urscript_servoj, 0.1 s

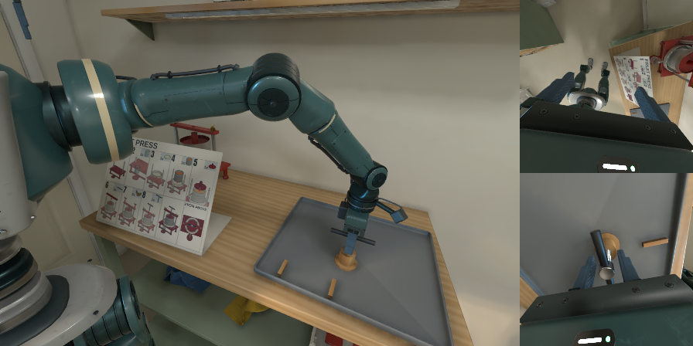R joints 71 137 -143 61 -32 48 47, -240 -673 77, 0 0 -100, -44 90 0, 40. L joints 150 -15 -131 45 -14 104 -134, 411 -66 553, 0 0 -100, 0 -100 0, 110. Torso joints 492. Base. Camera -474 -191 522, 71 -54 -45, -59 -81 2
servoj([1.2449, 2.3887, -2.4960, 1.0682, -0.5602, 0.8374, 0.8228]) # right
rq_move(163) # right
servoj([2.6184, -0.2542, -2.2783, 0.7797, -0.2487, 1.8236, -2.3378]) # left
rq_move(0) # left
set_torso([0.492])
set_base([0.000, 0.000, 0.0000])

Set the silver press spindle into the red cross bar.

servoj([1.2430, 2.3891, -2.4943, 1.0680, -0.5595, 0.8393, 0.8222]) # right
rq_move(255) # right
